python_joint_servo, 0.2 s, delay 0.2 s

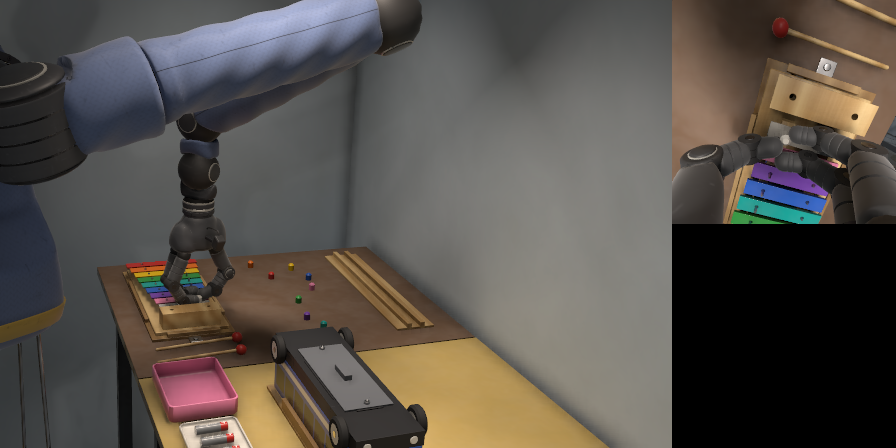R joints 107 19 -123 127 -59 -2 27, 540 -31 35, 0 0 -100, -97 24 0, 0, tips 0 -13 157, 15 15 160, -15 1 154. Torso joints 652. Base. Camera -524 -1239 719, 74 60 -31, 65 -76 6
arm.servo_j([1.865, 0.333, -2.142, 2.218, -1.035, -0.043, 0.467])
arm.gripper.move(0.000)
arm.move_thumb(0.000, -0.013, 0.157)
arm.move_index(0.015, 0.015, 0.160)
arm.move_middle(-0.015, 0.001, 0.154)
torso.move(0.652)
base.move(0.000, 0.000, 0.000)

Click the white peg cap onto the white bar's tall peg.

arm.servo_j([1.869, 0.335, -2.137, 2.222, -1.039, -0.037, 0.472])
arm.move_thumb(0.000, -0.015, 0.158)
arm.move_index(0.015, 0.017, 0.160)
arm.move_middle(-0.015, 0.002, 0.154)
torso.move(0.651)
